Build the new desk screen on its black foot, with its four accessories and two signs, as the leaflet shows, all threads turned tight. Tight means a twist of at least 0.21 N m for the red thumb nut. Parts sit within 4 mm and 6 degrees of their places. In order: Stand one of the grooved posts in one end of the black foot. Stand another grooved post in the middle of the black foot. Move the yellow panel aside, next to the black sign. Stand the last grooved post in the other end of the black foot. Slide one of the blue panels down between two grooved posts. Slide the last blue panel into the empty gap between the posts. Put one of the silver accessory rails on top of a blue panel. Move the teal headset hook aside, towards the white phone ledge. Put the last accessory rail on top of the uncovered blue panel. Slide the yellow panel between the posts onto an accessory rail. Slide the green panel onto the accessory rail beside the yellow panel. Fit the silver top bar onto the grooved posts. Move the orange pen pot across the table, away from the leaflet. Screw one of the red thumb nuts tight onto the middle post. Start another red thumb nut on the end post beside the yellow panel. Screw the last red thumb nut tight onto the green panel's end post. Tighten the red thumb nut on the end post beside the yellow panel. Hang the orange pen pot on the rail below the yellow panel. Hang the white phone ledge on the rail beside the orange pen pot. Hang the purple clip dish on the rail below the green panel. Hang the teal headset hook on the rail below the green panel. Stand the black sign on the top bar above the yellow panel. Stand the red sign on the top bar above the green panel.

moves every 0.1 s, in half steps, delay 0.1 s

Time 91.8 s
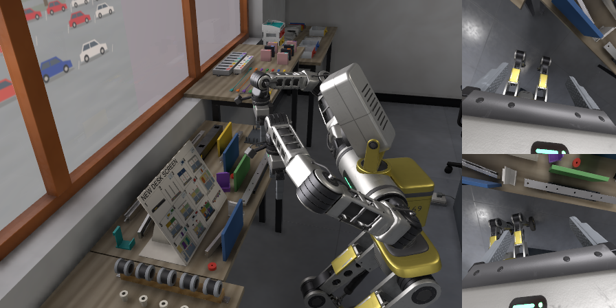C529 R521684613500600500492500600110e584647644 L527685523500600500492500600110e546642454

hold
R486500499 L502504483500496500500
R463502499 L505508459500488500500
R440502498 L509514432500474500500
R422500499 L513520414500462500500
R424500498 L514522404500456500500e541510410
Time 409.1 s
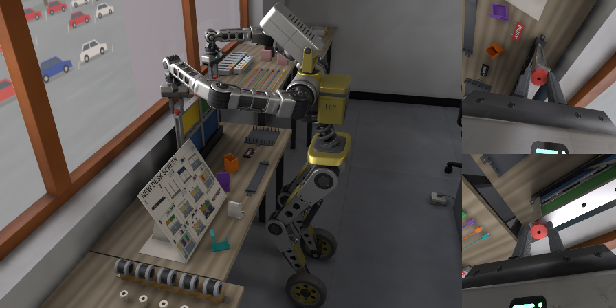C529 R470680766500600500435500424029e542629773 L435680661499600499402500519029e484641611

R500502500500612500500 L500502500499612498500
R498502501500612500500 L500502500500612500500
R498502501500612500500 L500502500500612500500
R500502500500612500500 L498500501499612498500
R500502500500612500500 L498500501499612498500
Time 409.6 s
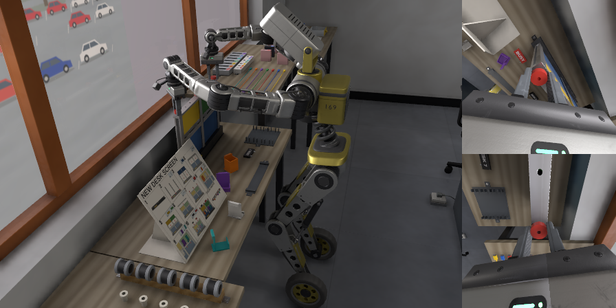C529 R470680766500600500402500519029e542626771 L435680661499600500468499595029e483643610

R500500500500612500500 L500500500500612500500
R500500500500604500500 L500500500500606500500
R500500500500564500500e501488491 L500500500500566500500
R500500500500522500500
L500500500500504500500
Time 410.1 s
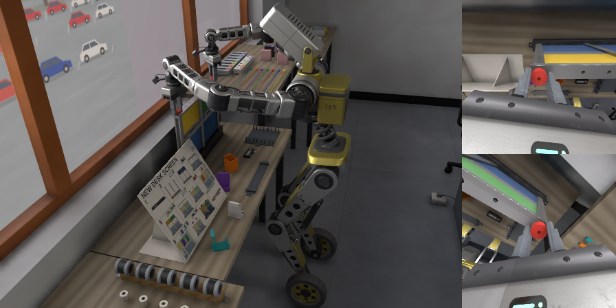C529 R470680766500600500455500589029e542624769 L435680662499600501555500583029e483644611

hold
R500500500500500500500
R500500500500500500510 L500500500500500500510
R500500500500500500509 L500500500500500500509
hold
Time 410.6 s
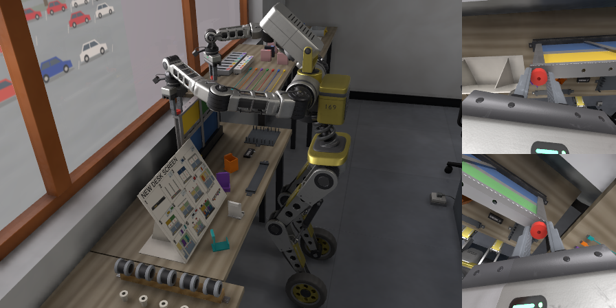C529 R470680766500600500456500590030e542623768 L435680662499600501557500582037e483644611

hold
R500500500500492500500 L500500500500492500500
R500500500500452500500 L500500500500450500500
R500502500500408500500 L500500500500406500500
R498502501500390500500 L500500500500388500500
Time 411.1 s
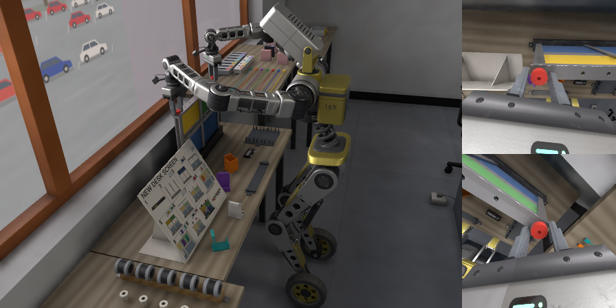C529 R470680766500600500443500582038e542624769 L435680662499600501543500590038e483644611

R500500500500386500500 L502500499500384500500e503490497
R500500500500384500500 L502500499500382500500
R500500500500384500500 L500500500500382500500
R500500500500386500500 L500502500500384500500
R500500500500386500500 L500500500500384500500
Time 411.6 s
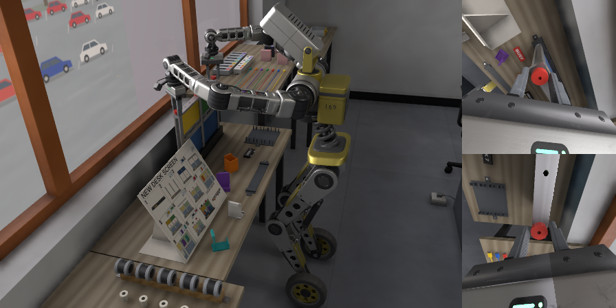C529 R470680766500600500401500489038e542628771 L435680661499600500440500580038e484642611

R500500500500384500500 L500498500500382500500
R500500500500384500500e499504503 L500500500500382500500
R500500500500386500500 L500502500500382500500
R499500498500384500500 L500500500500384500500
R500500500500384500500 L501500502500384500500
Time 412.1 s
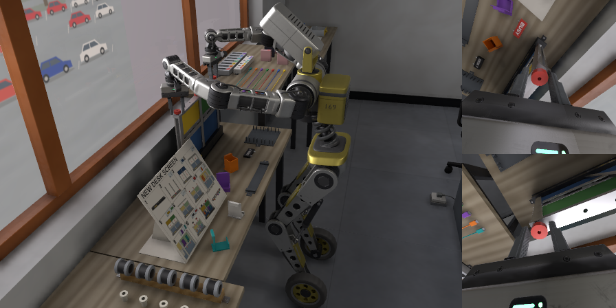C529 R470680766500600500463500407038e542630773 L435680661500600499402500483038e483642611

R501500502500386500500 L501500502500382500500
R500500500500386500500 L500500500500382500500
R500502500500384500500 L498500501500382500500
R500500500500384500500 L498500501500384500500e504488499
R500500500500384500500 L500500500498384501500
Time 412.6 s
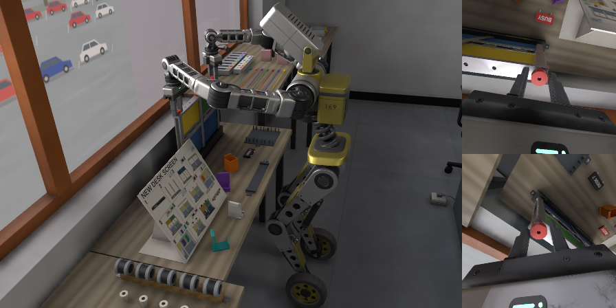C529 R470680766500600500565500424038e542633774 L435680662501600500471500404038e484641612

R500500500500386500500e496502499 L500500500498382501500
R500500500500386500500 L500500500500382500500
R500500500500384500500 L500500500500384500500
R500502500500384500500 L499500498500384500500
R500500500500384500500 L497500499500382500500
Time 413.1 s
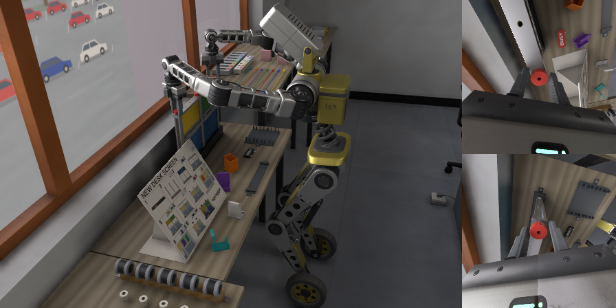C529 R470680766500600500597500522038e541635775 L435680662501600500572500431038e484639611

R500500500502386499500 L499500498500382500500
R500500500500386500500 L500500500500384500500
R500500500500392500500 L500500500500392500500
R500500500500432500500e499496498 L500500500500432500500
L500500500500476500500
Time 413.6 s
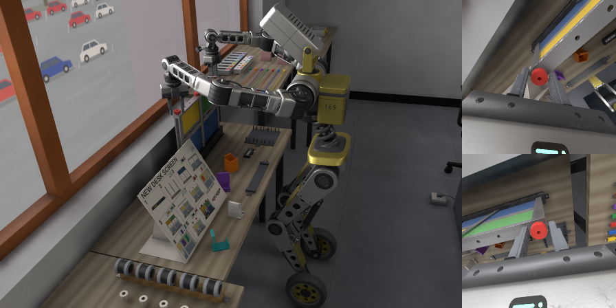C529 R470680766500600500528500596038e541637776 L435680662500600501595500531038e485638611

L500500500500496500500
hold
R500500500500500500482 L500500500500500500482
hold
R500500500
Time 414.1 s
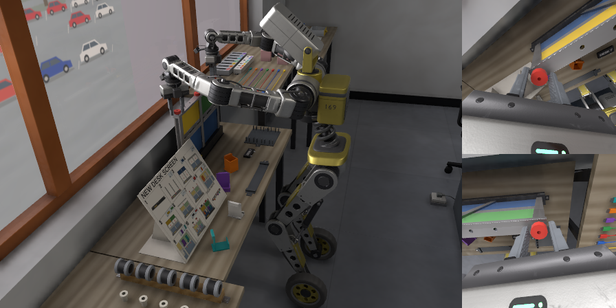C529 R470680766500600500518500598028e541637775 L435680662500600501591500542029e485638611

hold
R500500500500508500500 L500500500500508500500
R500500500500548500500 L500500500500550500500
R500500500500592500500 L500500500500594500500
R500500500500612500500 L500500500500612500500
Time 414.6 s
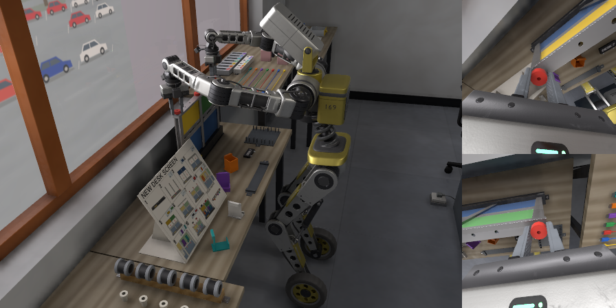C529 R470680766500600500532500595028e541636775 L435680662500600501596500527028e485638611

R500500500500614500500 L500500500500616500500
R500500500500614500500 L500500500500618500500
R500500500500616500500 L501500502500618500500
R500500500500616500500e501488496 L503500501500616500500
R500500500500616500500 L503500501500616500500
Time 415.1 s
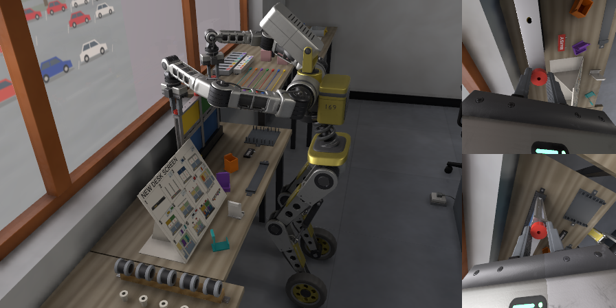C529 R470680766500600500599500517028e541635775 L435680662501600501569500427028e484640611

R500500500500616500500 L500500500500618500500
R500500500500614500500 L500500500500618500500
R500500500500614500500 L500500500500618500500e502494499
R500500500500616500500 L502500499500618500500
R500500500500616500500 L502500499500618500500
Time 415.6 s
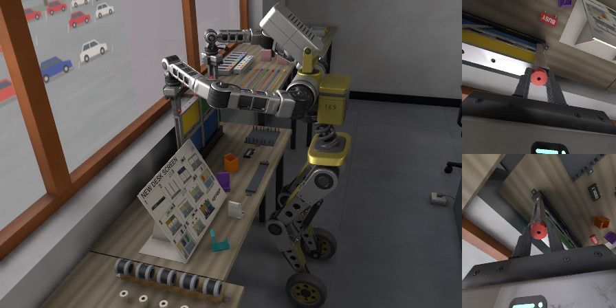C529 R470680766500600500561500421028e541633774 L435680662501600500466500406028e484641611

R500500500500616500500e502486495 L500500500500616500500
R500500500500616500500 L500500500500616500500
R500500500500614500500 L500500500500618500500
R500500500500614500500 L500500500500618500500
R500500500500616500500 L500500500500618500500
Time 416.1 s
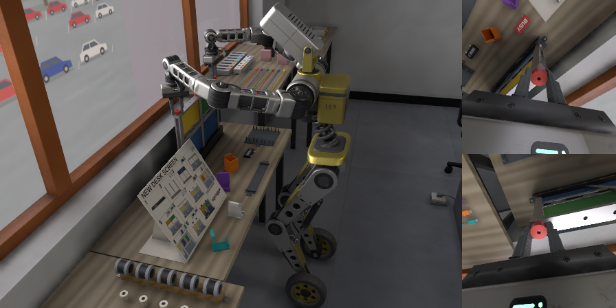C529 R470680766500600500459500409028e542630773 L435680662500600499401500488028e484641611

R500500500500616500500 L500500500500618500500
R500500500500616500500 L500500500500616500500
R500500500500616500500e503484490 L500500500500616500500
R500500500500614500500 L500500500500618500500
R500500500500614500500 L499500498500618500500
